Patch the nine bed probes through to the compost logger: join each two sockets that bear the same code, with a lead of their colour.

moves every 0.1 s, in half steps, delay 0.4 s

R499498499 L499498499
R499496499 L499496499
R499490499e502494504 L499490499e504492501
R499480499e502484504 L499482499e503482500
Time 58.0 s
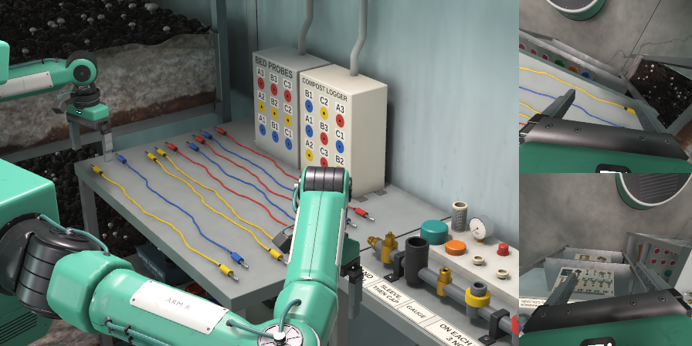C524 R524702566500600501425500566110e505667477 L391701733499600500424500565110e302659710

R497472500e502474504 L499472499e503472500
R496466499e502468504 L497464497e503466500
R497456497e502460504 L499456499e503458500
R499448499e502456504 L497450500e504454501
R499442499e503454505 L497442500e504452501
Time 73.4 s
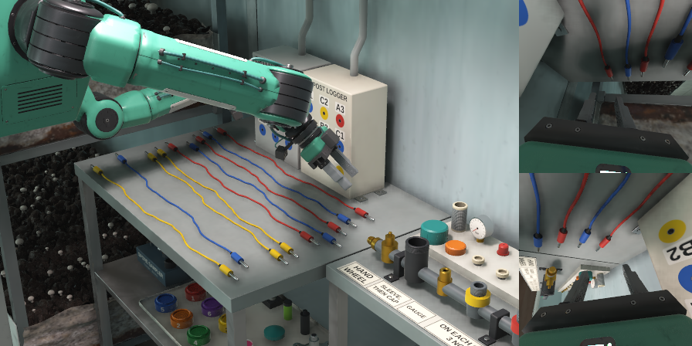C524 R547707698568571480528500596063e506629624 L466707821486571570402500480035e398675728

R510520495500502500497 L496520510
R521542492500504500500 L494542522
R525556490500506500496 L490556529
R524556492e482516529 L492556527
R515548492500502500500e483510531 L492550517
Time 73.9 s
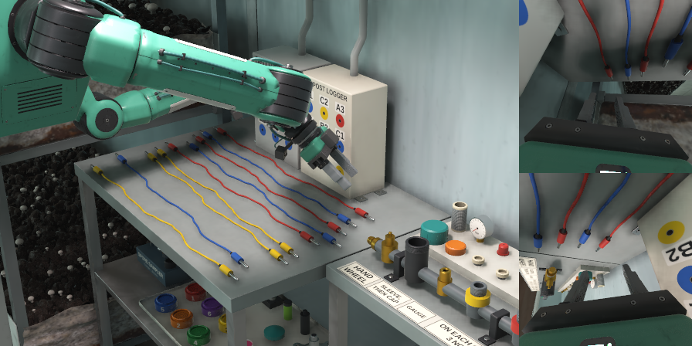C524 R547707699568571480528500596063e506629625 L466707821486571570402500480035e398675728

R508538494 L496540507
R501534496 L499532501500500500500
R500530497 L499528499
R499516499 L499516499
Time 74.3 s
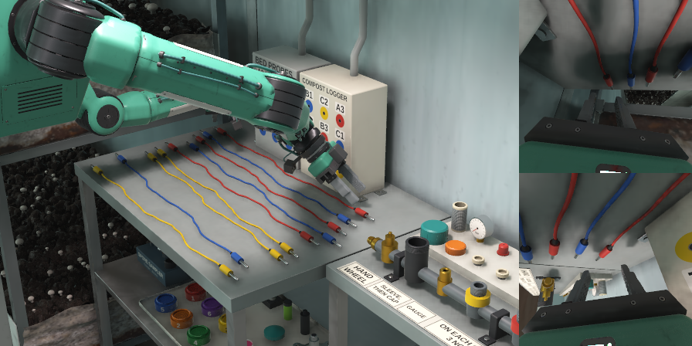C524 R552719697567571478531500595058e502633630 L465719827486570570402500480035e398673733

hold
hold
hold
hold
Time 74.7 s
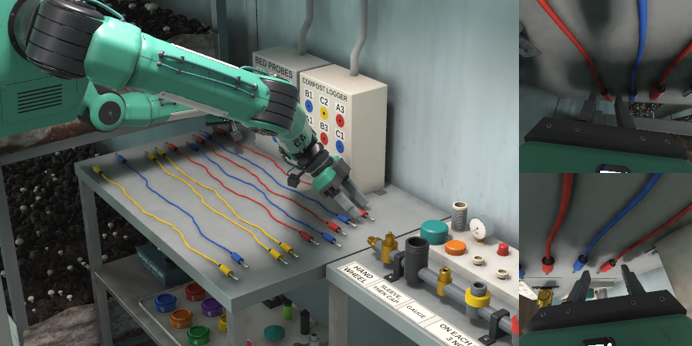C524 R553726696567571477532500595058e499636632 L465726828486570570402500480035e398672734

hold
R498498496
L498496496
hold
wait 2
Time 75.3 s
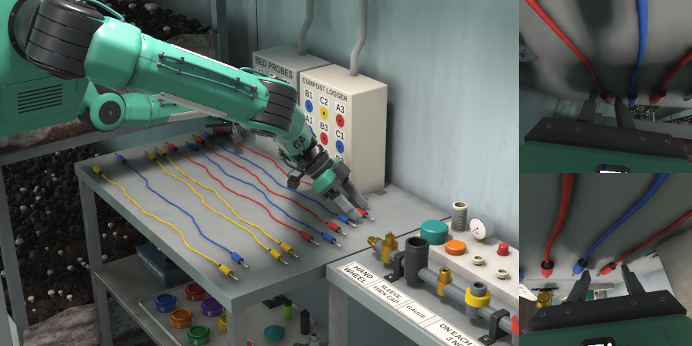C524 R553726697567571477532500595058e499636632 L465726828486570569402500480035e398672734

hold
R499500499 L499500499
R499502499 L499504499
R497506497 L499504499
R497506497 L499504499
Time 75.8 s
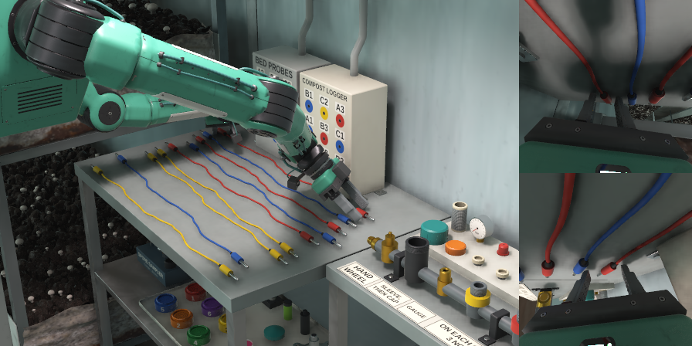C524 R553726696567571477532500595058e500636632 L465726828486570569402500480035e398672734

R499506499 L499506499
R499506499 L499508499
R499508499
L499508499497500500500
